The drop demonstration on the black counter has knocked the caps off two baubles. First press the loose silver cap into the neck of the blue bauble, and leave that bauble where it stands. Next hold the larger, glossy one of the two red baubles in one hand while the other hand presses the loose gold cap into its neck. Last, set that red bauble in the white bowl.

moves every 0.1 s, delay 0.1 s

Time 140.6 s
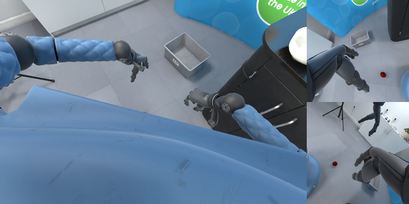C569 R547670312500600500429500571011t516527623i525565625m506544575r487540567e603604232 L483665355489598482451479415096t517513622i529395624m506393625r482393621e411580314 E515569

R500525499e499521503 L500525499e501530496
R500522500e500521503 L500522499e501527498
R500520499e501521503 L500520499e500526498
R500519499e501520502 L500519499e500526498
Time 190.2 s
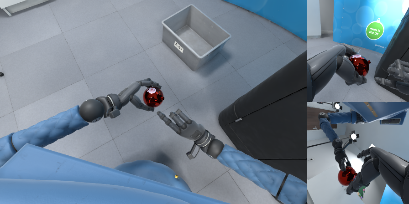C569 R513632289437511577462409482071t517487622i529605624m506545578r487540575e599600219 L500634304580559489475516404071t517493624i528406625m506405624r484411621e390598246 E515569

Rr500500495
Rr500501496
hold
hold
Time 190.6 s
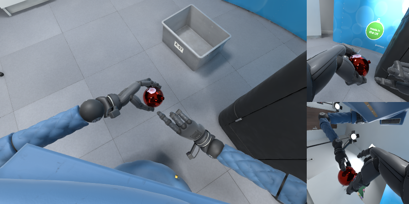C569 R513632289437511577462409482070t517487622i529605623m506544575r487540567e599600219 L500634304580559489475516404071t517493624i528406625m506405624r484411621e390598246 E515569

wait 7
Lt502463493
hold
hold
hold
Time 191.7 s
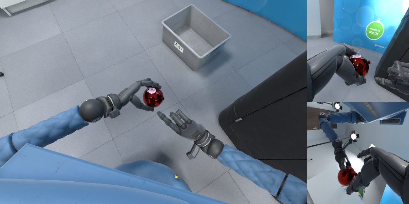C569 R513632289437511577462409482070t517487622i529605623m506544575r487540567e599600219 L500634304580559489475516404071t516493624i528406625m506404624r484411621e390598246 E515569

hold
hold
hold
hold
Lt505463493
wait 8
Lt506463493i498524499
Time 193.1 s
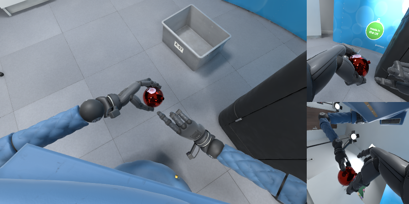C569 R513632289437511577462409482070t517487622i529605623m506544575r487540567e599600219 L500634304580559489475516404071t516493624i528406625m506404624r484411621e390598246 E515569

hold
hold
hold
hold
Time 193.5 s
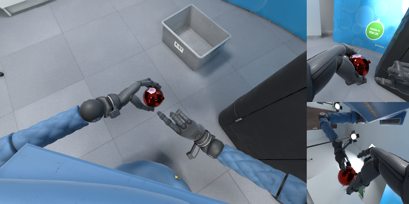C569 R513632289437511577462409482070t517487622i529605623m506544575r487540567e599600219 L500634304580559489475516404071t518493624i528406624m506405624r484411621e390598246 E515569

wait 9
Lt503463493
hold
hold
hold
hold
hold
hold
hold
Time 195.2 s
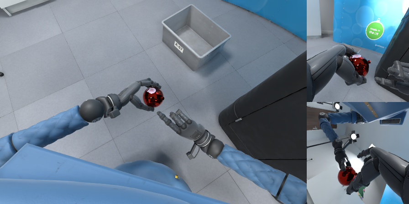C569 R513632289437511577462409482070t517487622i529605623m506544575r487540567e599600219 L500634304580559489475516404071t517493624i528406624m506405624r484411621e390598246 E515569

hold
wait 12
R502502495501498497500t500509502i499492502
R505506491502496495500t500514502i499487502
R507510488502494493500t500516501i498484501
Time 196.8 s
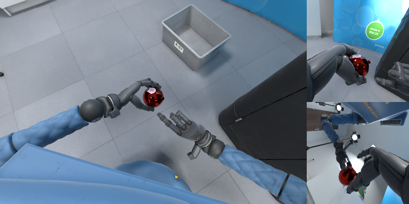C569 R514633287436512575460411480064t517492623i529601625m506544575r487540567e599600219 L500634304580559489475516404071t517493624i528406624m506405624r484411621e390598246 E515569

R507512485503493491500t500512500i499489500
R508512484504493490500t500510500i499490500
R509512485504492490500t500512500i499489500
R508513484503492490500t500513500i499489500
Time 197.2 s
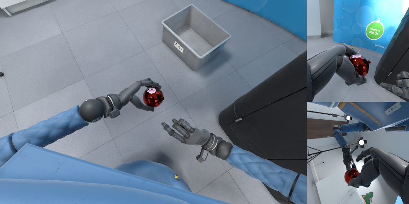C569 R517638281430518569450418471040t517508624i527585625m506544575r487540567e604597219 L500634304580559489475516404071t517493624i528406624m506405624r484411621e390598246 E515569

R508513485503492490500t500510500i499489500
R507512484503492491500t500508500i499488500
R507512484503492491500t500506500i499494500
R507512485503492490500t500503500i500497500
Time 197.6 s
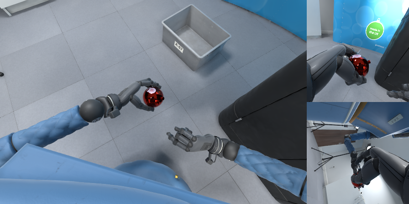C569 R520645274425526561443427462020t517520624i526570625m506544575r487540567e608594220 L500634304580559489475516404071t517493624i528406624m506405624r484411621e390598246 E515569

R507512485503492490500t500502499i499494498m500500499r500500499
R508512485504493490500t500501500i500497500
R507512484504492490500t500501500i500498500
R507512485503492490500t500505499i500497499m500500499r500500499
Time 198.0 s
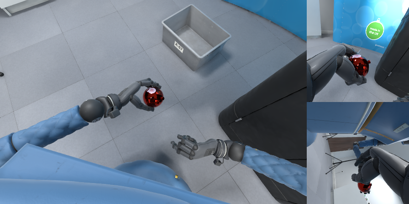C569 R524651267423534554438439451015t517523623i525566625m506544574r487540566e611590221 L500634304580559489475516404071t517493624i528406624m506405624r484411621e390598246 E515569

R507512485503492491500t500501500i500501500m500500501r500500501
R507512484503492491500t500504499i500497499m500501500r500501500
R507511485503493490500t500500501i500502501m500500501r500500501
R506509488502494492500t500502500i500498500e504494507
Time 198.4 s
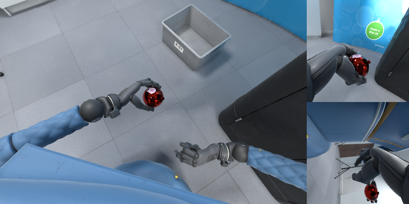C569 R527658260423543547436451441012t517526623i525564624m506544575r487541566e614588223 L500634304580559489475516404071t517493624i528406624m506405624r484411621e390598246 E515569

R504506492502496495500t500500501i500502501
R501502496501498497500
R500500498i500502500
R500499499
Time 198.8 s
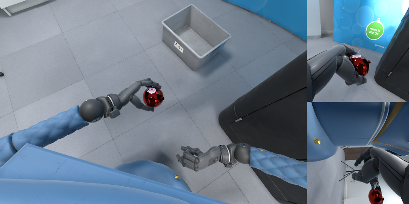C569 R528660257424548544436457437012t517526624i525566625m506544575r487540567e615586224 L500634304580559489475516404071t517493624i528406624m506405624r484411621e390598246 E515569

hold
hold
hold
hold
R499499499
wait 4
R499499500e497506492
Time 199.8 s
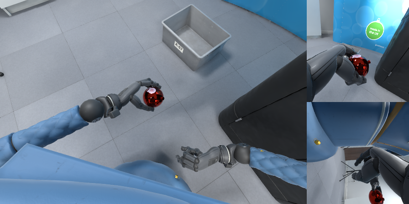C569 R528661256424548544436456437012t517526624i525566625m506544575r487540567e615586224 L500634304580559489475516404071t517493624i528406624m506405624r484411621e390598246 E515569

Re495509485
Re495509483
Re494509484
Re494509485 Lt502463493i498525500
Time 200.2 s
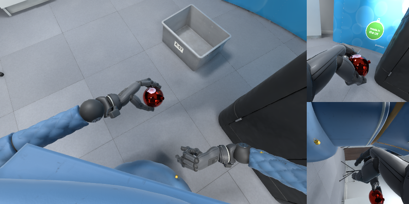C569 R528661257424548544436456437012t517526624i525566625m506544575r487540567e614588219 L500634304580559489475516404071t517493624i528406624m506405624r484411621e390598246 E515569

Re493509486
Re492509485
Re491509485
Re490509486
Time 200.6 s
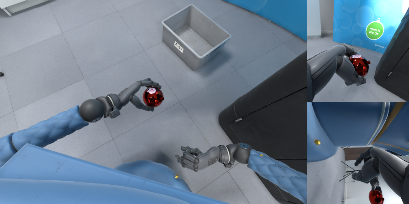C569 R528661256424548544436456437012t517526624i525566625m506544575r487540567e611592211 L500634304580559489475516404071t515493624i528406625m506404624r484411621e390598246 E515569

Re491507489
Lt505463493
hold
hold
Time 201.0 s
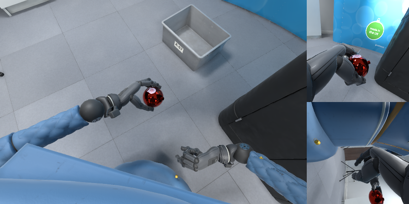C569 R528661257424548544436456437012t517526624i525566625m506544575r487540567e608594207 L500634305580559489475516404071t515493623i528406625m506404624r484411621e390598246 E515569

R500504493500498498500t500495499i501505500
R500509486500496497500t500490499i501510500
R499514481500494495500t500491500
R498518478500493494500 Lt506463493
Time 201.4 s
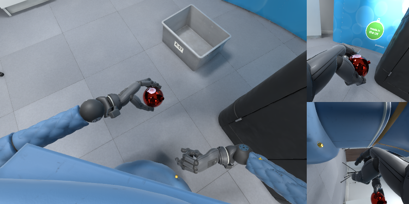C569 R528663254424550541437458435018t517522623i526571625m506544575r487540567e608595207 L500634305580559489475516404071t516493624i528406625m506404624r484411621e390599246 E515569

R499519476501493493500
R499519475501493493500
R499519476500493493500
R498518477500493494500
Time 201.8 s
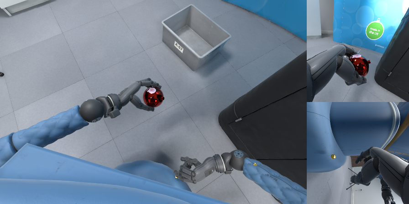C569 R527672243425557534440464428027t517517624i526576625m506544575r487540567e607595206 L500634305580559489475516404071t517493624i528406625m506405624r484411621e390598246 E515569

R499514481500494495500
R499510486500496496500
R499505493
hold
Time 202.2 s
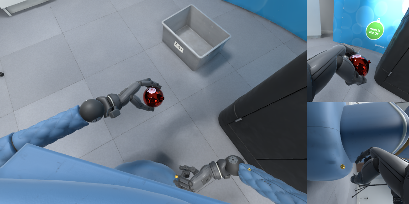C569 R527679235427563527444469423027t517516624i526576625m506544575r487540567e605597206 L500634305580559489475516404071t517493624i528406625m506405624r484411621e390599246 E515569

hold
hold
hold
R501499500
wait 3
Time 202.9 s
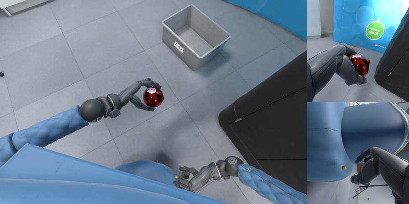C569 R527680234427563527444469423027t517516624i526576625m506544575r487540567e605597206 L500634305580559489475516404071t517493624i528406625m506405624r484411621e390599246 E515569

Re497502498
Re494505491
Re491507487
Re489507486
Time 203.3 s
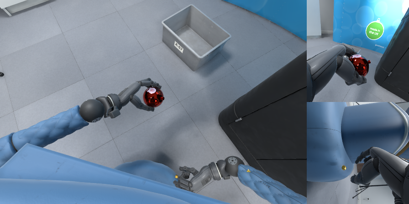C569 R527680234427563527444469423027t517516624i526576625m506544575r487540567e604597204 L500634304580559489475515404071t517493624i528406625m506405624r484411621e390599246 E515569

Re488507486
Re487507487
Re486507487
Re485507488
